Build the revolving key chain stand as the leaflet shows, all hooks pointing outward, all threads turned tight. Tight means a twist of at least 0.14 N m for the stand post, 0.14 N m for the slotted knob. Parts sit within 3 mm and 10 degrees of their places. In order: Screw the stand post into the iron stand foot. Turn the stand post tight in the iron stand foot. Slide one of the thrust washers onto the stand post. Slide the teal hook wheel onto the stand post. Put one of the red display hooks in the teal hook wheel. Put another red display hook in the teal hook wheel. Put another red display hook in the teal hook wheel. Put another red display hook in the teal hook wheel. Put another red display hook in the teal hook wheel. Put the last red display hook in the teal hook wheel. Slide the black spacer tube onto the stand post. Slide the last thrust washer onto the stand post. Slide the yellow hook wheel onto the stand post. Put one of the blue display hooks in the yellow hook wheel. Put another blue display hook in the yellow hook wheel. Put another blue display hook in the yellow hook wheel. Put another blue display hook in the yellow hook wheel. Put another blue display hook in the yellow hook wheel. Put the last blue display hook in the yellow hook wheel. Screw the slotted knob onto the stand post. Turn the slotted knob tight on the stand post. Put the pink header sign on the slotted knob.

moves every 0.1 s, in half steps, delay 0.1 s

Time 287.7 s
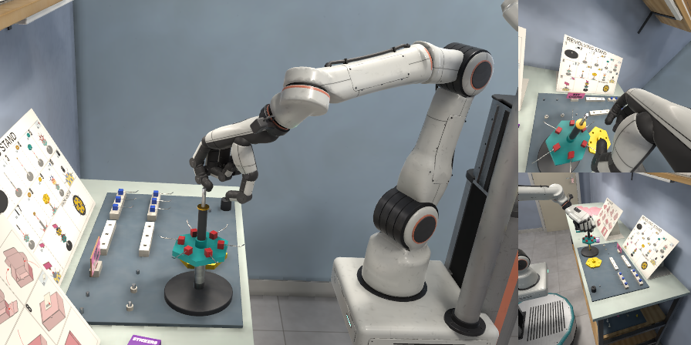C523 R493623508490599495419495559020t524537655i524596656m509562605r486557594l470556584e619554547

R483564583496506500500
R461566576496506500500
R456578561496506500500
R461592548496506502500
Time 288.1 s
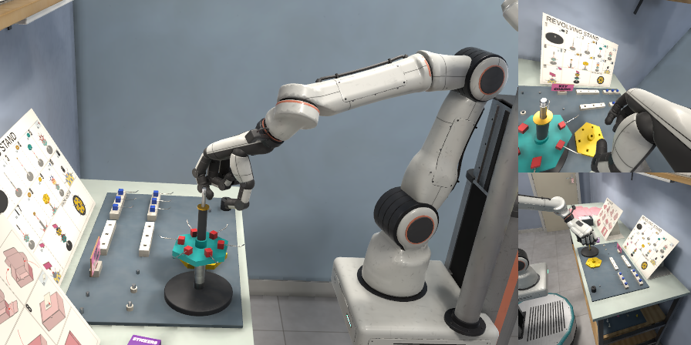C523 R491636525490599491422498562020t524537655i524596656m509562605r486557594l470556584e624555543

R474594528498506504500
R487590515498506504500
R496568508
R498542502500502502500
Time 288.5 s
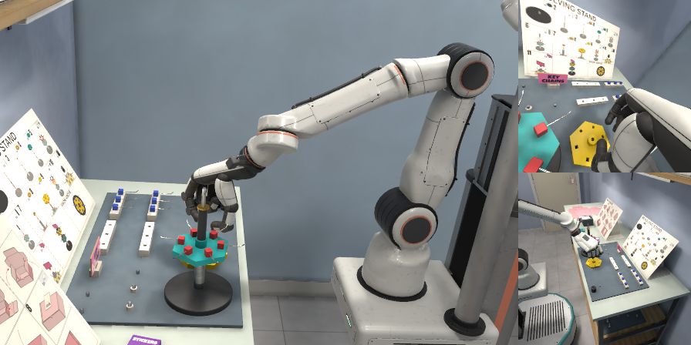C523 R485657532490599487424500565020t524537655i524596656m509562605r486557594l470556584e613553539

R498518500
R500506500
hold
hold
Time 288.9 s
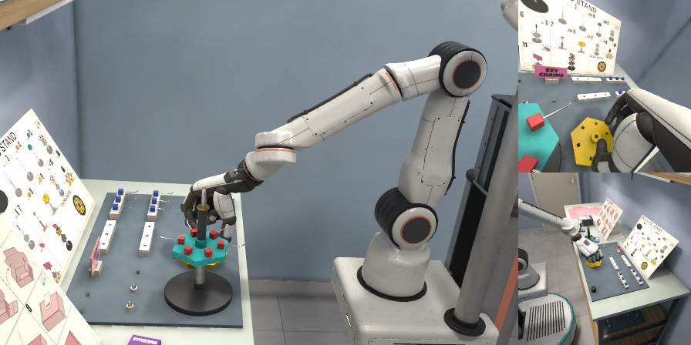C523 R485662532489599487424500566020t524537655i524596656m509562605r486557594l470556584e610552538

hold
hold
R500500498
hold
hold
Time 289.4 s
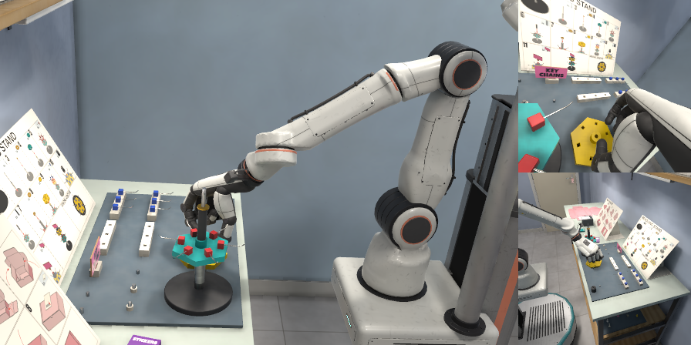C523 R485662532489599487424500566020t524537655i524596656m509562605r486557594l470556584e610552538

hold
R498506494
R495514486
R495524486
R498528492
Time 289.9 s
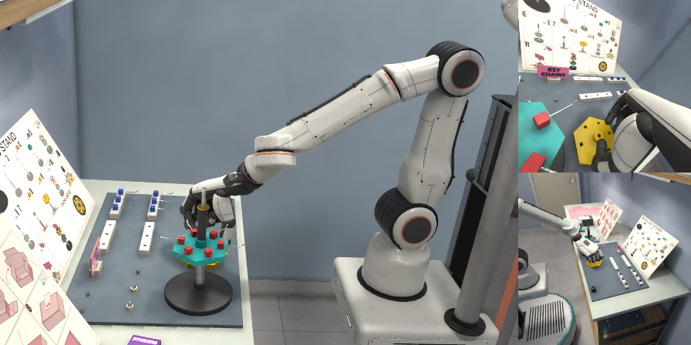C523 R484663531489599487425500566020t524537655i524596656m509562605r486557594l470556584e609552538

R500526498
R500518500
R500508500
R502502500
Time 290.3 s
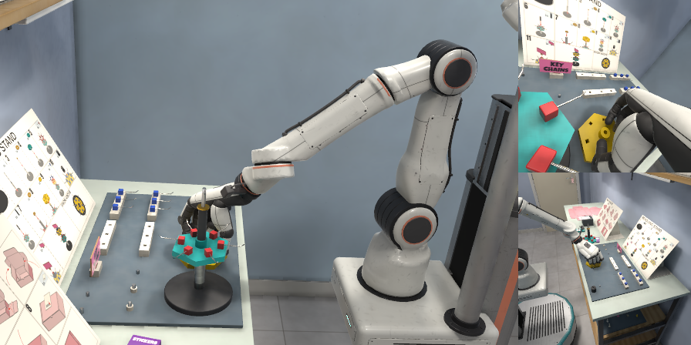C523 R484669529489599488425500566020t524537655i524596656m509562605r486557594l470556584e605552537

hold
hold
Rt500503500i500497500
Rt500505500i500495500
hold
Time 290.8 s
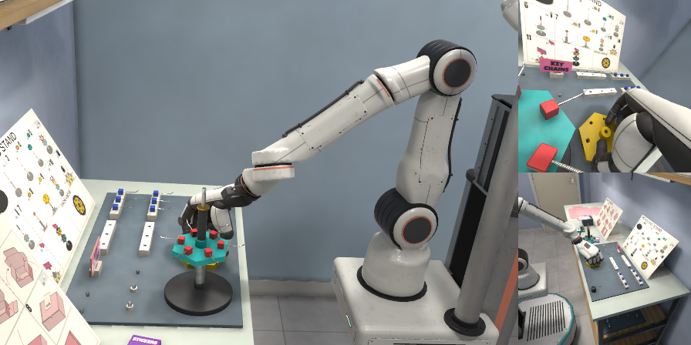C523 R484670529489599487424500566020t524537655i524596656m509562605r486557594l470556584e605552537

Rt500503500i500495500
Ri500495500
Rt500502500i501495500
Rt500502500i501495500
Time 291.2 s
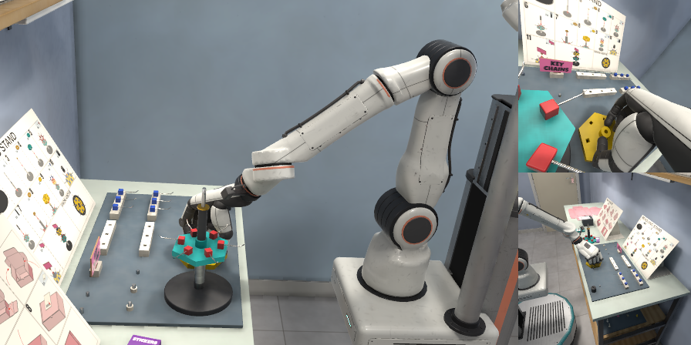C523 R484670529489599487424500566013t524542655i524591657m509562605r486557594l470556584e605552537

Rt500503500i501495500
Rt500504500i500499500
Rt500499499i500499499
Rt500503498i500495498m500500499r500500499l500500499
Rt501506497i501491496m500500495r500500496l500500496
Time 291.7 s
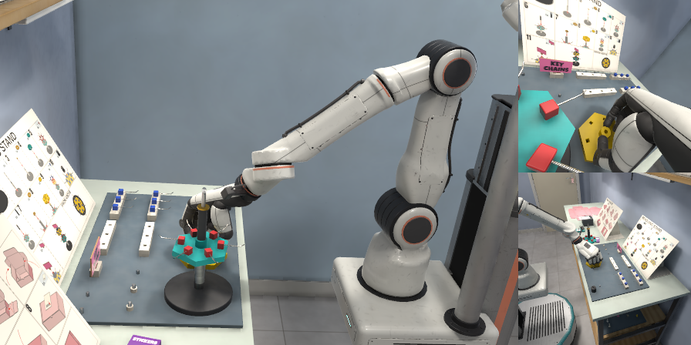C523 R484670529489599487425500566009t524544655i525587657m509562605r486557594l470556584e605552537

R500498502t501510496i502489495
R500488502m500500495r500500496l501501496
R500478502t501511496i502490496m500500496r500500496l501501497
R496468508498502500500m500500496r500500496l501501497
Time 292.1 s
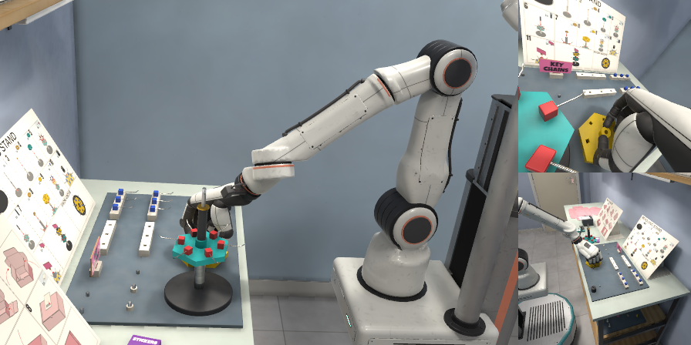C523 R484668529489599487425500566006t524545654i526584656m509562600r486557589l470557580e605552537

R491460515500504500500m500500496r500501496l500501497
R489440523500510500500m500500496r500501496l500501497
R486422527500514500500m500500496r500501496l500501497
R487404523500514500500m500500496r499501496l500501497
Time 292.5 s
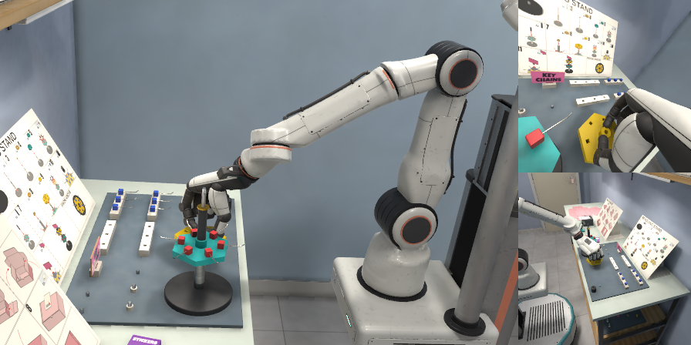C523 R482658533488598488428500570006t524545654i526584657m509562594r486557584l470558576e608552538

R491400515500514500500i501490495m500501496l500501497
R496396508500514500500r499502498
R500394498500516498500
R509396485502516498500m500502499r500502499
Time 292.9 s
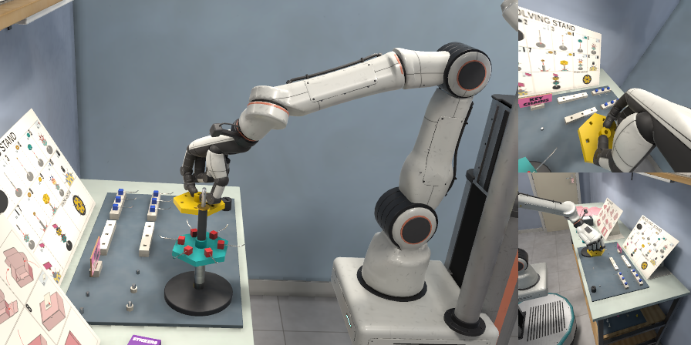C523 R480636536486598489436500577007t524545654i525584657m509563590r486559581l469559573e613552539

R518404469502516500500
R527412452500516500500r500502499
R534422440500516498500
R538438430500516498500
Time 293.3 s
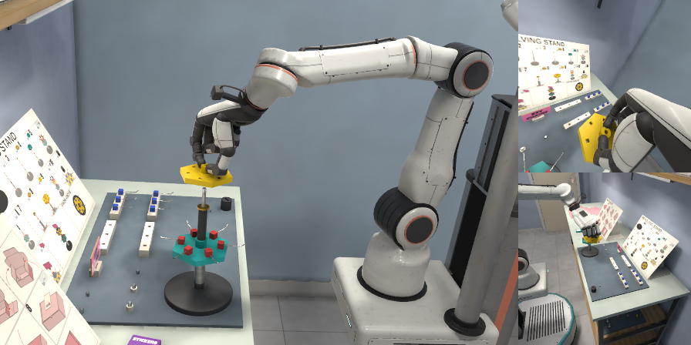C523 R484616528485598491446499584008t524545654i525584657m509564589r486561580l469559572e615553541

R543448421498516498500
R545456415498514498500
R547462415500514496500
R545474423500514496500
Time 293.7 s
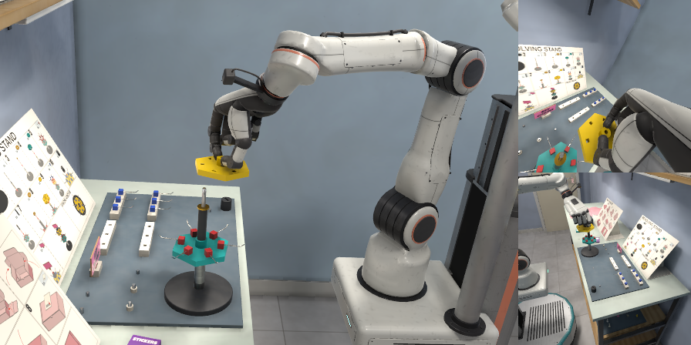C523 R492606514483598493456499590008t524545654i525584657m509564589r486561580l469559572e612552543

R538486430498514498500
R525500451498510498500
R514510475498506498500
R507508490498504498500
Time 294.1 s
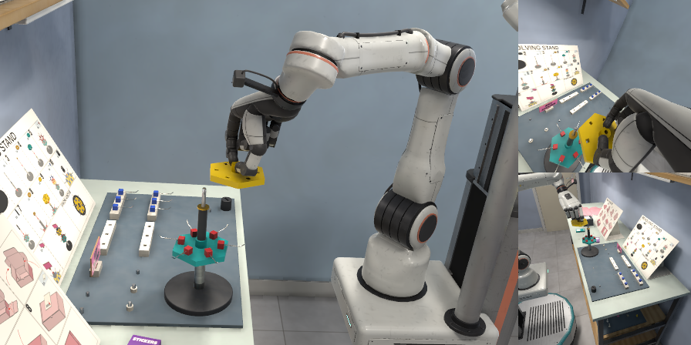C523 R501603499483598495465499594008t524545654i525584657m509564589r486561580l469559572e606552541

hold
R500500502
hold
R498498502
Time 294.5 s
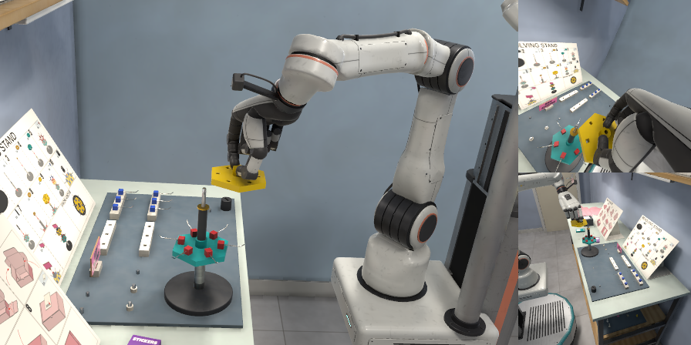C523 R501604498484599495467500594008t524545654i525584657m509564589r486561580l469559572e605552540

R490498497
R478500493500500498500
R465500490502500498500
R455498487
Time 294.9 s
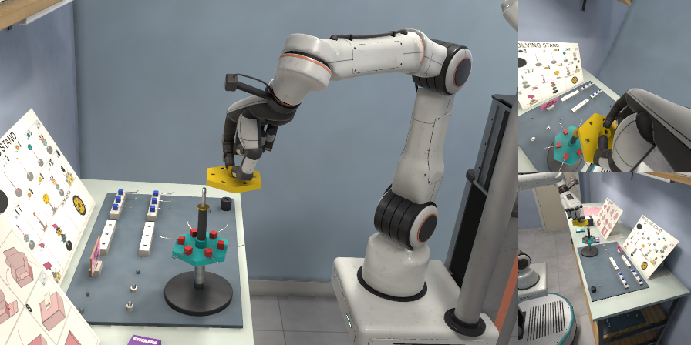C523 R498604497485599495467500594008t524545654i525584657m509564589r486561580l469559572e603552538

R451498483502500500500
R453500485502500500500
R463506490502500500500
R474510494
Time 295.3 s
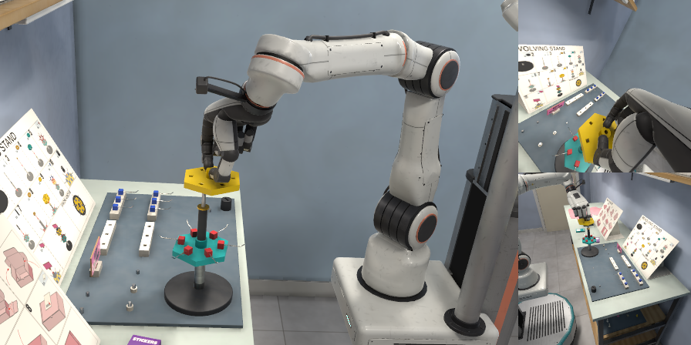C523 R488605493486599497467498594008t524545654i525584657m509564589r486561580l469559572e594552531

R488512497
R498512500
R502510502
R504508502
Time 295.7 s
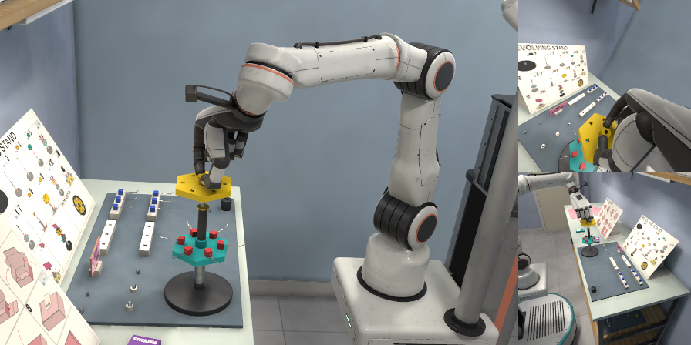C523 R485608493486599497467498594008t524545654i525584657m509564589r486561580l469559572e591552529

hold
hold
Rt501510497i502489494
hold
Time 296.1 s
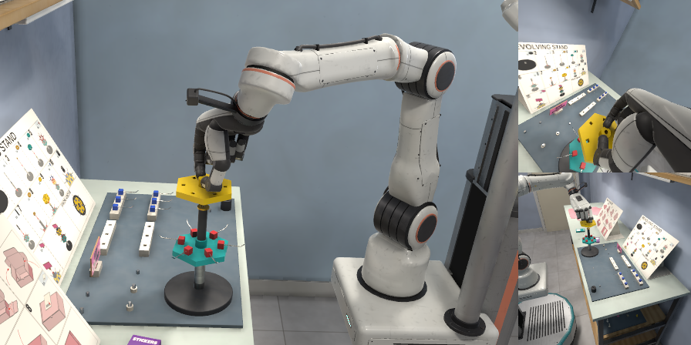C523 R485609493485599497467498594008t524545654i525584657m509564589r486561580l469559572e592552529

hold
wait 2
R502498502
hold
hold
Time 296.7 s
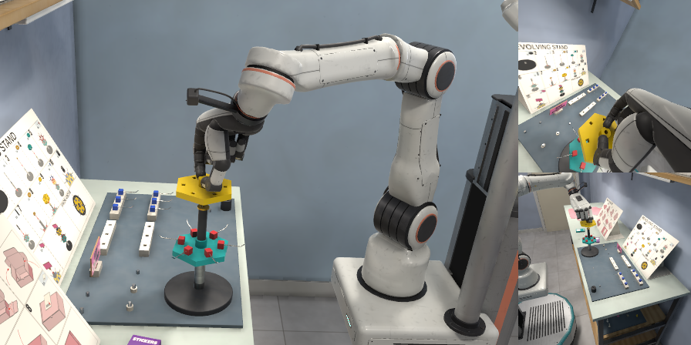C523 R485609493485599497467498594008t524545654i525584657m509564589r486561580l469559572e592552529

R502510502
R502520502
R502526502
R502528502
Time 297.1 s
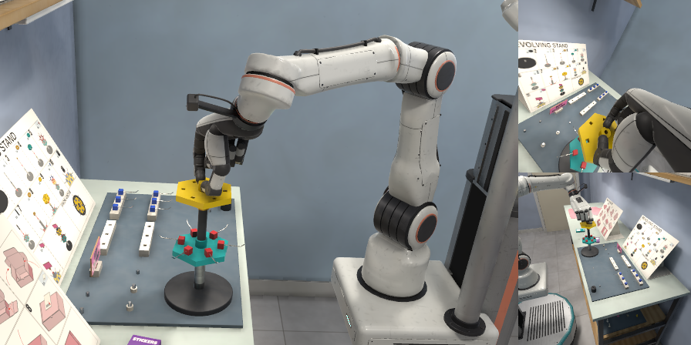C523 R485611493485599497467498594008t524545654i525584657m509564589r486561580l469559572e592552529

R502524502
R502518502
hold
hold
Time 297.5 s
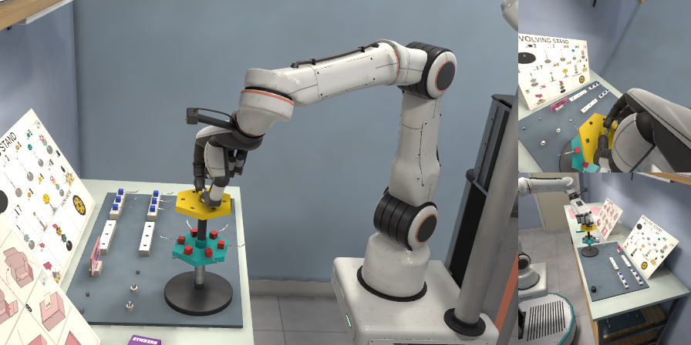C523 R485617493485599497467498594008t524545654i525584657m509564589r486561580l469559572e592552529

R502498502
hold
Rt501507498i502492496
Rt500502499i500497499
Rt500499500i500501500
Rt500499500
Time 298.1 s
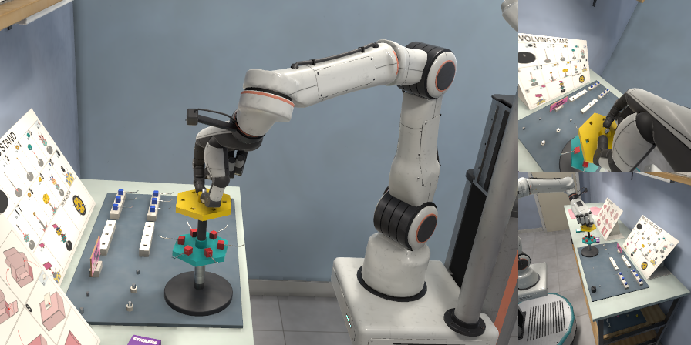C523 R485617493485599497467498594008t524545655i526584657m509564589r486561580l469559572e592552529

Rt500498500i500502500
Rt500498500i500502500
Rt500494499i499507499m500499502r500499502l500499502
Rt500493500i499509499m500499508r500500505
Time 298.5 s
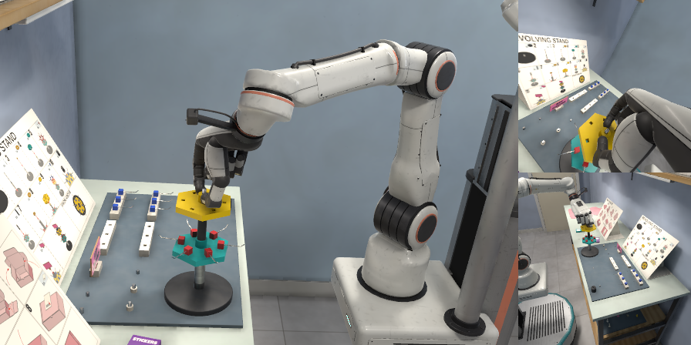C523 R485617493485599497467498594012t524543655i525587657m509564589r486561580l469559572e592552529

R500500502t500496500m500499508r500499506l501497507
Rm500500509r500495506l501498505
Rm500499508r500496506l501497505
Rm500499507r500498506l501498504
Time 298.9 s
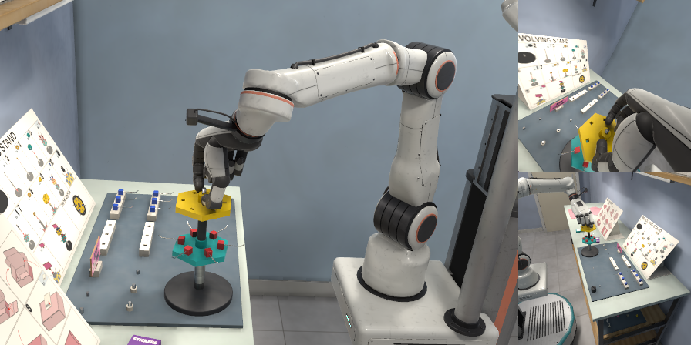C523 R485617493485599497467498594021t524537655i524596656m509563597r486560585l469557577e592552529

R502496502r500501505
R504486502m500500502r500500503l501500503
R508476504r500500502
R525470512m500500501l500501502
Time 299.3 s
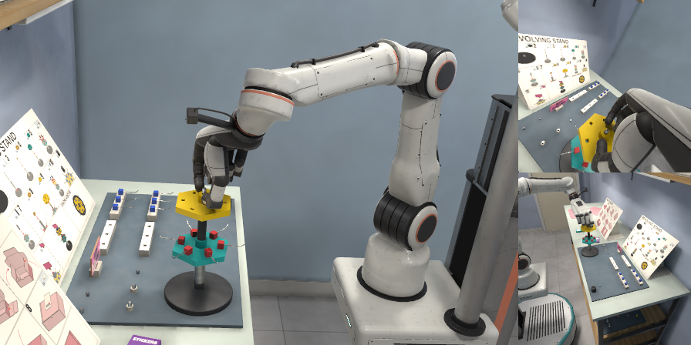C523 R486616493485599497467498594020t524537655i524596656m509562605r486557592l470554582e592552529

R539470520
R532472530
R512476537
R494480536
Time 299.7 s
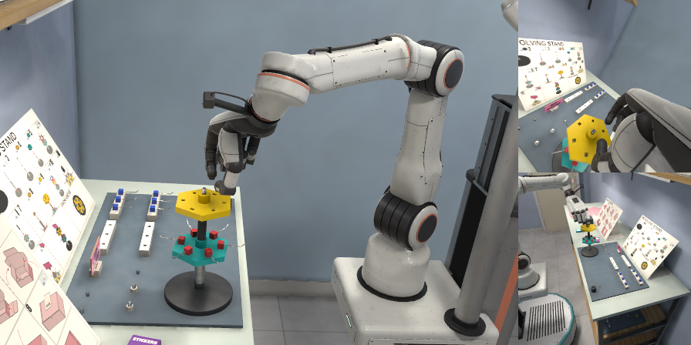C523 R491610496485599497466498594020t524537655i524596656m509562605r486557594l470555584e598552534

R488484529
R491492517
R498496506502500500500
R500498502
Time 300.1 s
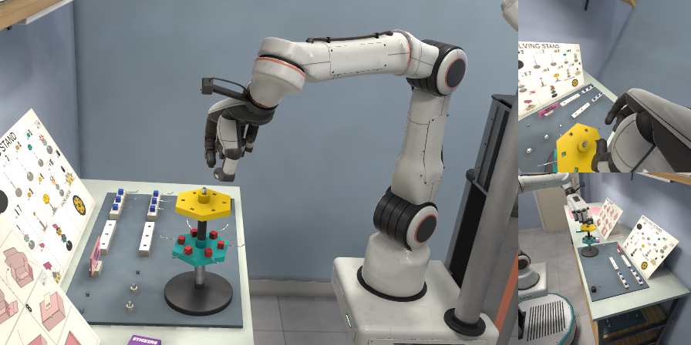C523 R490607502486599497466498594020t524537655i524596656m509562605r486557594l470555584e599552535

hold
hold
Rt500497505i499505507
Rt500483517i497521519
Rt500466522i497540520
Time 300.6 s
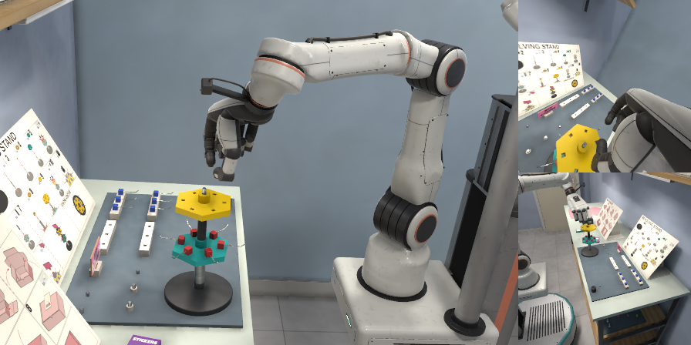C523 R490607502485599498466497594022t524537656i524597658m509562605r486557594l470555584e599552535

Rt501456515i499540512
Rt499464504i501529501
Rt497480498
hold
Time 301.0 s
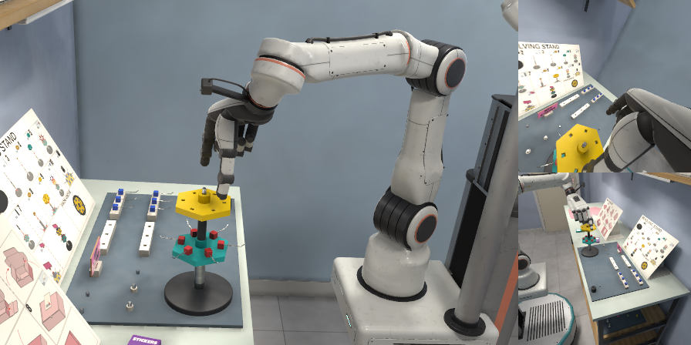C523 R490607502485599498466497594090t524492677i521644678m509562605r486557594l470555584e599552535

hold
hold
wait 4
R506490506t500508502i500491502
R511482517500502498500t500514502i500485502
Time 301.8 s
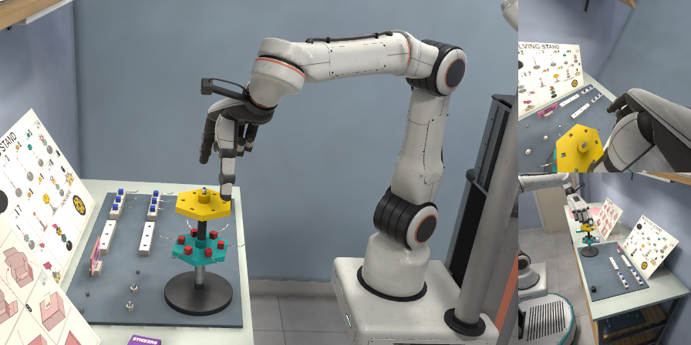C523 R490607502485599498466497594099t522484675i522648676m509562605r486557594l470555584e599552535

R524484536500504498500t500516501i500484501
R535496552500506498500t500511500i500489500
R540506561500506496500t499509499i499490499
R534516560502506496500t499511500i499488500
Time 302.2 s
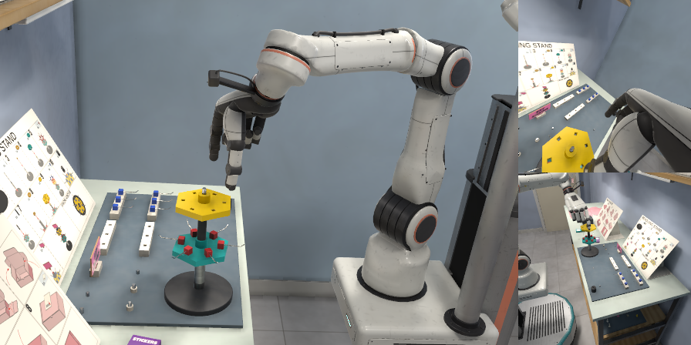C523 R493604507486599498468498595076t522500677i522631678m509562605r486557594l470555584e604552538

R518524563502506496500t500512500i500488500
R502532564502506496500t500512500i500487500
R488536563502506496500t500510500i500488500
R476536557504506496500t500509500i500488500
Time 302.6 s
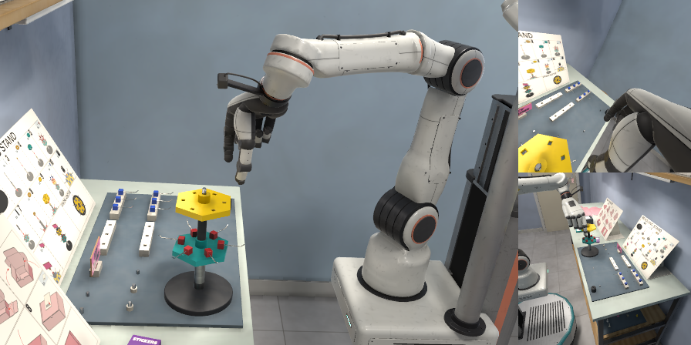C523 R499610522489599499473498596053t521514677i521615678m509562605r486557594l470555584e611552542

R468536556504506498500t500510500i500488500
R465536552502506498500t500510500i500488500
R461536550502506498500t500510500i500488500
R457536549502504498500t500510500i500488500
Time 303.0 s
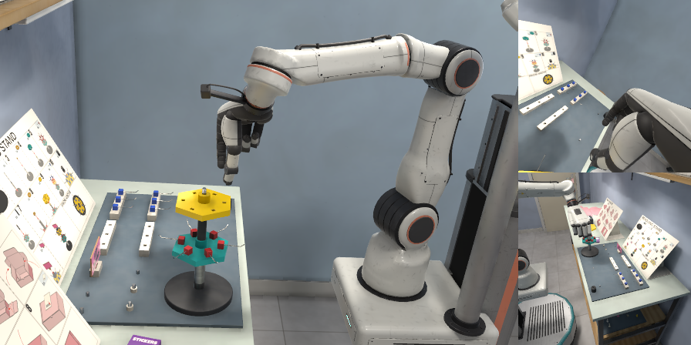C523 R493618534492600500477498597034t521526677i521600678m509562605r486557594l470555584e608552539

R455536547502504498500t500511500i500494500
R455534545502506500500t500511500i500495500
R453534543502506500500t500501499
R451534543502504500500t501505498i501491498m500500498r500501498l500501499
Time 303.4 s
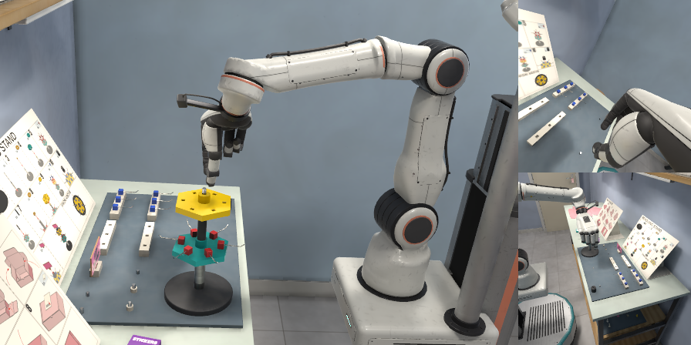C523 R484626545494600501480498598016t521539677i522590678m509562605r486557594l470555584e599552536

R451536541502504500500t500504500i500499500m499500500r500501500l500500501
R451536541502504500500t500503501m500500501r500500501l500500501
R451536541502504500500t500501501m500500501
R453534543502504500500t500502499i500498499r499500500l501500500
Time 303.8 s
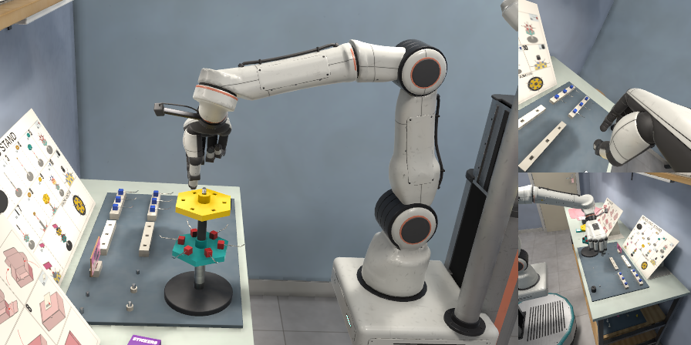C523 R473634554496600502483498599010t521543676i522587678m509562605r486557593l469555585e587553535

R453534543502506500500t500502500i500501500
R451538541502506500500i500501500
R451538539502504498500
R453540539502504498500
